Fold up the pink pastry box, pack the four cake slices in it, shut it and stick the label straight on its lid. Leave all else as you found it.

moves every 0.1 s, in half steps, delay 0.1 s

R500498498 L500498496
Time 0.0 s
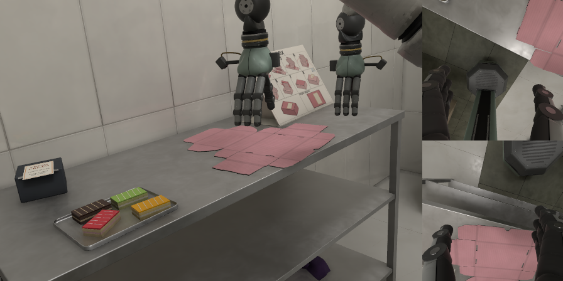C516 R596568542501600500452500412126t500425645i523574647m500574647r477574647e666476546 L522551481500600500548499588126t500576645i523426647m500426647r477426647e520464406

R500494498 L500494496
R500482496e498484502 L500484498e502486504
R502468496e498468502 L502468498e500470504
R502456498e498458500 L502456496e500460502
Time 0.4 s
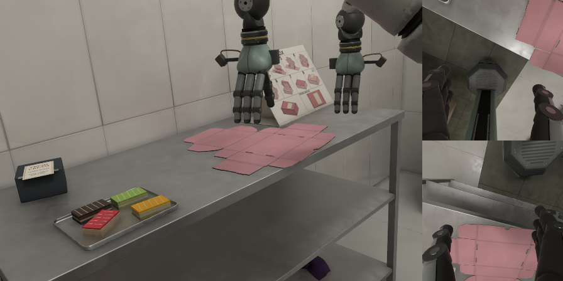C516 R595565542501600500452500412126t500425645i523574647m500574647r477574647e666473546 L522548481500600500548500588126t500576645i523426647m500426647r477426647e520460406

R502446496e498454498 L500448496e504456500
R500448496e498454498 L500448496e504456502
R500454498e496456500 L500454498e502458504
R500458498e496458502 L502458498e502460504
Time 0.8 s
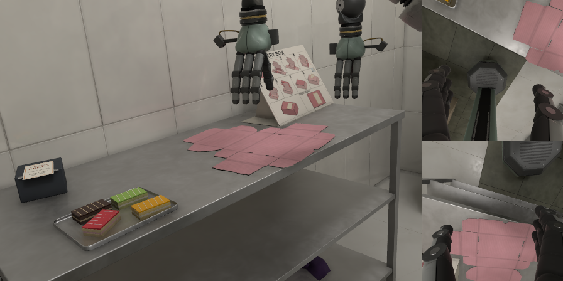C516 R595554542500600500452500412126t500425645i523574647m500574647r477574647e667463545 L522537481500600500548500588126t500576645i523426647m500426647r477426647e521451406

R500460498e498460502 L502460498e500462504
R502460498e498460502 L500460496e500462502
R502458496e498460502 L500460496e500462502
R500456496e498458502 L500456496e500460502
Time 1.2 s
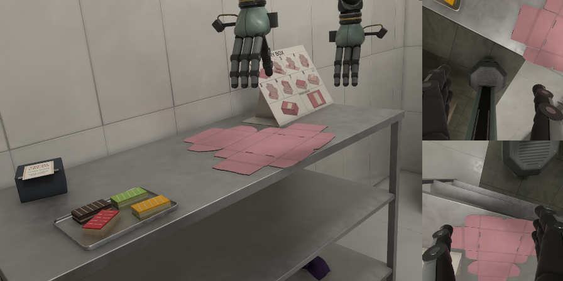C516 R595545542501600500452500412126t500425645i523574647m500574647r477574647e667454545 L522528481500600500548500588126t500576645i523426647m500426647r477426647e521442406

R500462496e496460504 L502464496e498464504
R502476498e495470506 L502478498e495472506
L500490498
hold
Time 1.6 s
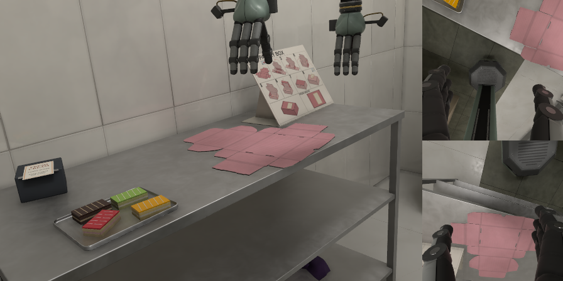C516 R596540542501600500452500412126t500425645i523574647m500574647r477574647e666448546 L523523481500600500548499588126t500576645i523426647m500426647r477426647e520435406

hold
hold
hold
Lt500501500i500499500m500499500r500499500
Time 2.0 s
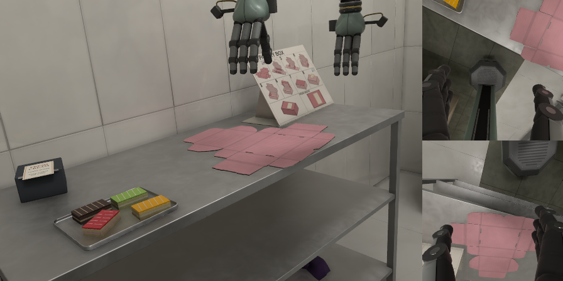C516 R596540542501600500452500412126t500425645i523574647m500574647r477574647e666448546 L522523481500600500548500588126t500576645i523426647m500426647r477426647e520436406

Lt500506497i500494497m500494497r500494497
Lt500515490i500484491m500484491r500484491
Lt500523483i500477485m500477485r500477485
Lt500523482i500479486m500479486r500479486
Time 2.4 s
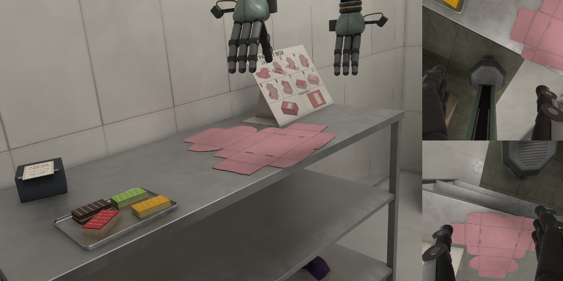C516 R596540542501600500452500412126t500425645i523574647m500574647r477574647e666448546 L522523481500600500548500588126t500587638i523413640m500413640r477413640e520436406

Lt500516487i500485489m500485489r500485489
Lt500509492
hold
hold
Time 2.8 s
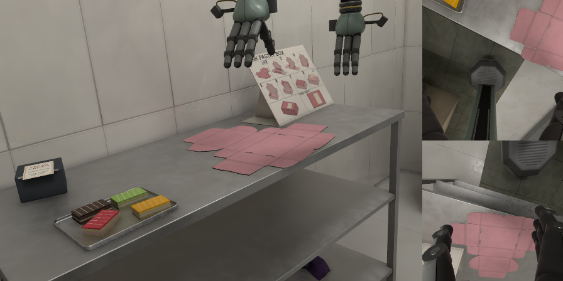C516 R596540542501600500452500412126t500425645i523574647m500574647r477574647e666448546 L522523481500600500548500588126t500602626i523398629m500398629r477398629e520435406

Ri500501500m500501500r500501500
Rt500494497i500507497m500507497r500507497
Rt500484490i500516491m500516491r500516491
Rt500477483i500523485m500523485r500523485
Rt500477482i500523484m500523484r500523484
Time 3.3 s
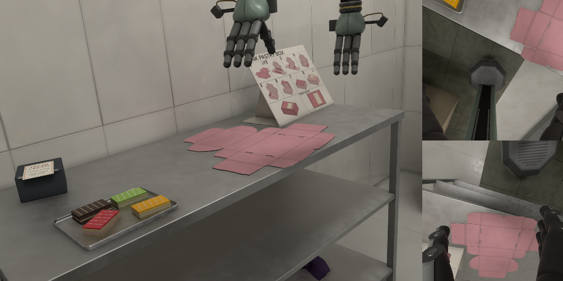C516 R596540542501600500452500412126t500414639i523587640m500587640r477587640e666448546 L522523481500600500548500588126t500603625i523398629m500398629r477398629e520435406

hold
hold
hold
hold
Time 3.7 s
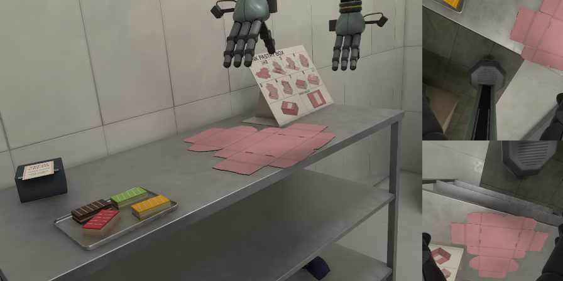C516 R596540542501600500452500412126t500398625i523602629m500602629r477602629e666448546 L522523481500600500548500588126t500603625i523398629m500398629r477398629e520435406

hold
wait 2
R502500498500500502500
R502500498498502504500
R504500498498502504500
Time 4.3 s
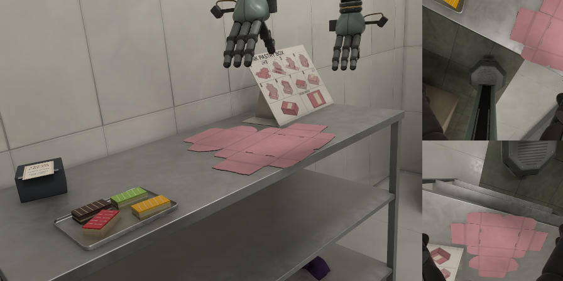C516 R596540542499600499452499412126t500398625i523602629m500602629r477602629e668450546 L522523481501600500548500588126t500603625i523398629m500398629r477398629e520435406

R504502498498502504500e512510499
R504504496495502506500e514514500
R502504496495502506500
R502504496495500508500
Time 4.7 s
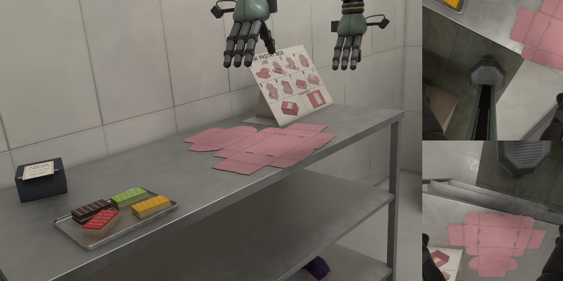C516 R596541542496600496451494413126t500398625i523602629m500602629r477602629e672453546 L522523481500600500548500588126t500603625i523398629m500398629r477398629e520435406

R501506494493500507500
R499508494493500507500
R497510490493498509500e520536504
R493510487491498509500e517544508
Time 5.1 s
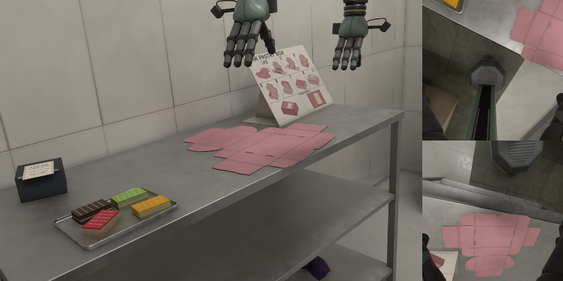C516 R595544540488599489452485413126t500398625i523602629m500602629r477602629e676460546 L522523481501600500548500588126t500603625i523398629m500398629r477398629e520436406

R490512485491496509500e511546511
R488512483491496511500e509548509
R484512480491494511500e507544509
R479512475491492511500e499548512
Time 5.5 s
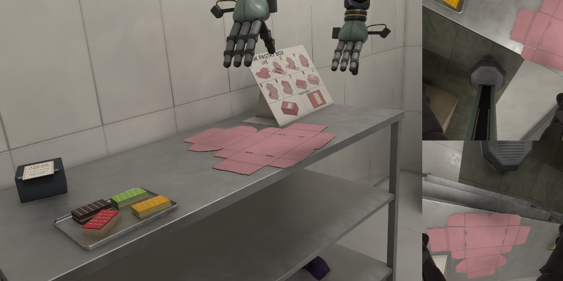C516 R592546537482597482456476413126t500398625i523602629m500602629r477602629e679469548 L522523481500600500548500588126t500603625i523398629m500398629r477398629e520436406

R475512473491490511500e494554515
R471510471491486511500e486550517
R467510468491484511500e482546518
R466508464493484511500e478546518
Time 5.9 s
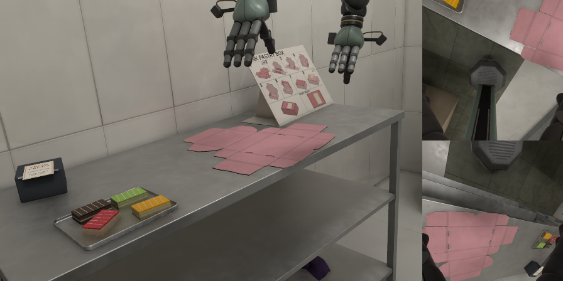C516 R586549531476593473468466412126t500398625i523602629m500602629r477602629e676480551 L522523481500600500548500588126t500603625i523398629m500398629r477398629e520436406

R464504464495482511500e470540517
R462504462495480511500
R460502461495480509500
R462500460499478508500e454526519 Le501502506
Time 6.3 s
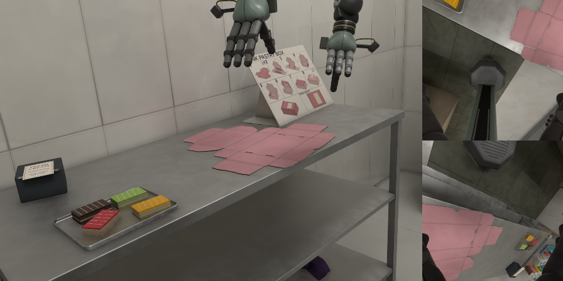C516 R577550523474590465484460410126t500398625i523602629m500602629r477602629e669488555 L522523481500600500548500588126t500603625i523398629m500398629r477398629e520436406

R464498462501476508500e454514519
R460494459503472510500e448510518
R464494462505474507500e444504518
R470494466506474505500e444496516
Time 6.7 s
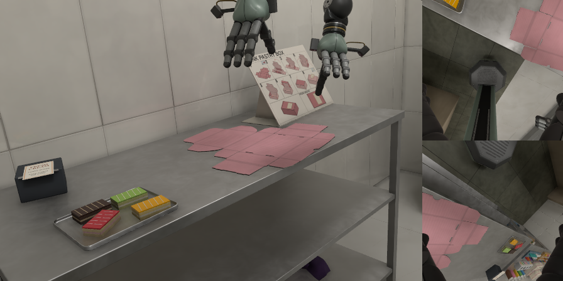C516 R569550516476589462503462408126t500398625i523602629m500602629r477602629e658490559 L522523481500600500548500588126t500603625i523398629m500398629r477398629e520436406

R473492471508474505500e448484512
R477492475510476503500e448478512
R480492482512478501500e449476510
R483492486514478502500e451472505
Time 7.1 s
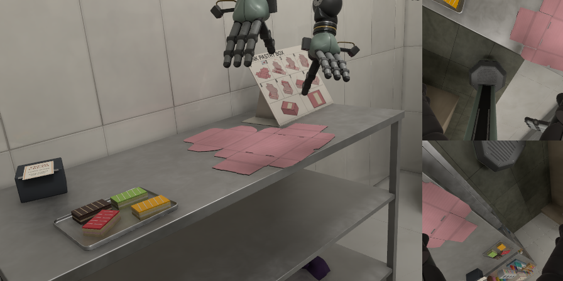C516 R564549511481591464521468408126t500398625i523602629m500602629r477602629e647486561 L522523481500600500548500588126t500603625i523398629m500398629r477398629e520435406

R485492490516478502500e455464503
R489490495516480500500e460458502
R490490501516482500500e464458498
R493490505516484500500e465458492
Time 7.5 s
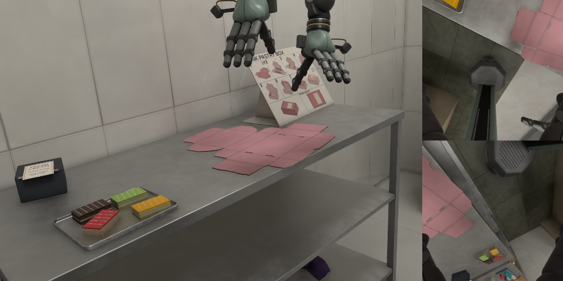C516 R561547511485595473536480409126t500398625i523602629m500602629r477602629e638477561 L522523481500600500548500588126t500603625i523398629m500398629r477398629e520436406

R495488509518486498500e470456495
R496488514518488498500e473454491
R498488516516488498500e475454487
R500488516516490498500e481456488
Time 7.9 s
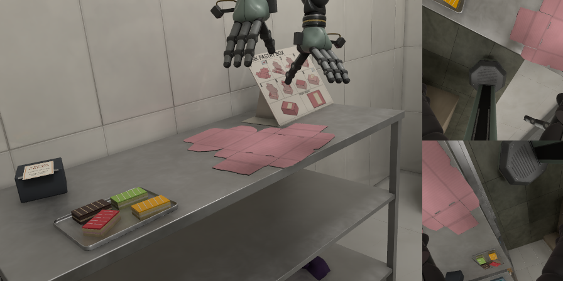C516 R560545514489598484545491411126t500398625i523602629m500602629r477602629e633467559 L522523481500600500548500588126t500603625i523398629m500398629r477398629e520436406

R500486518516492498500e483458488
R502486518516494498500e485462488
R502486518514494498500e487464487
R502488518512494497500e491468487
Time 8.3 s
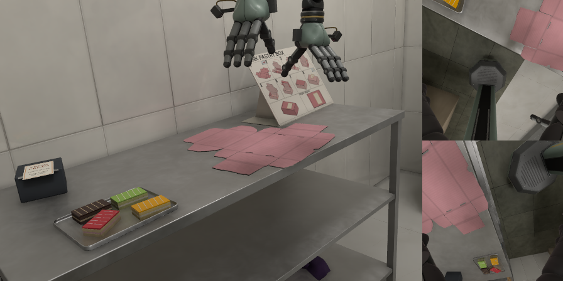C516 R560543519491599495550500413126t500398625i523602629m500602629r477602629e631459556 L522523481500600500548500588126t500603625i523398629m500398629r477398629e520436406

R502488516512496499500e493474489
R502488514510498499500e495478491
R503490512508498499500e495480491
R503492508506498499500e493484491
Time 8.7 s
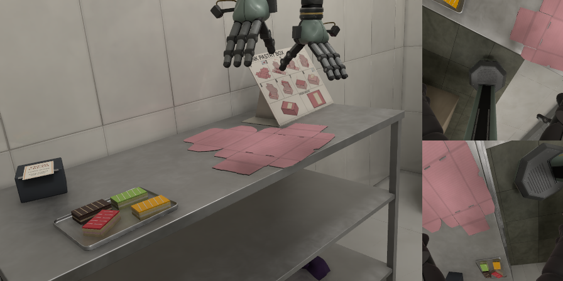C516 R560541524492600502552506415126t500398625i523602629m500602629r477602629e630454554 L522523481500600500548500588126t500603625i523398629m500398629r477398629e520436406

R502492504e498490496
R502494502502500500500
R502498498502500500500
hold
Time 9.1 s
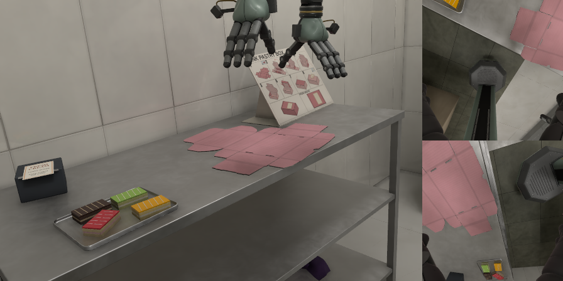C516 R561540525492600504552507415126t500398625i523602629m500602629r477602629e631452554 L522523481500600500548500588126t500603625i523398629m500398629r477398629e520436406

R500498496
hold
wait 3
R503496494
hold
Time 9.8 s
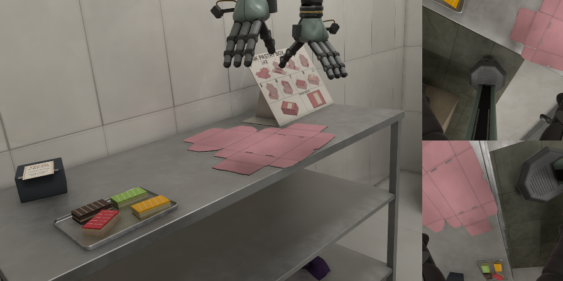C516 R561540525492600504552507415126t500398625i523602629m500602629r477602629e630452554 L522523481500600500548500588126t500603625i523398629m500398629r477398629e520436406

hold
hold
B501499497
B504495485
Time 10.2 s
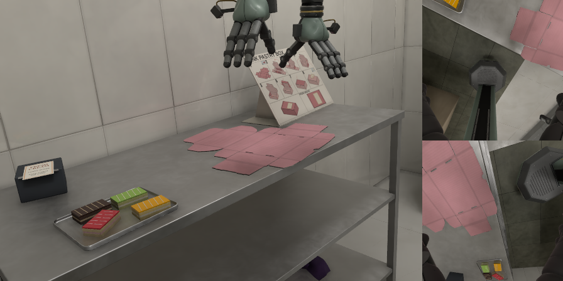C516 R561540525492600504552508415126t500398625i523602629m500602629r477602629e631452554 L523523481500600500548500587126t500603625i523398629m500398629r477398629e520436406

B509490469
B513485454
B516481443
B518479436
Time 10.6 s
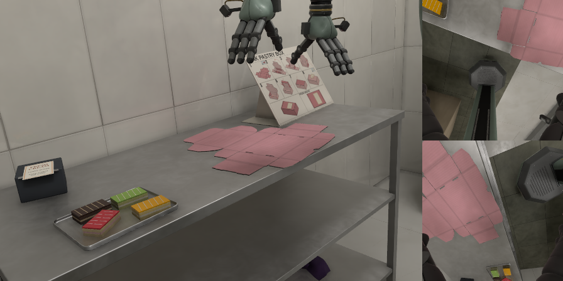C516 R574540539493600505541508409126t500398625i523602629m500602629r477602629e647452559 L530523502501600500559499580126t500603625i523398629m500398629r477398629e518436428

B519479435
B517480439
B514483447
B510488460
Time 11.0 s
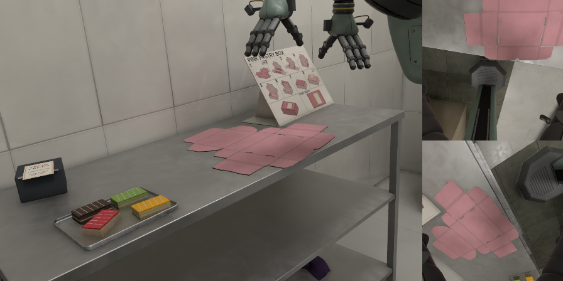C516 R596540558494600506523507403126t500398625i523602629m500602629r477602629e672452564 L546523529500600500573500568126t500603625i523398629m500398629r477398629e521435458

B506493476
hold
hold
hold
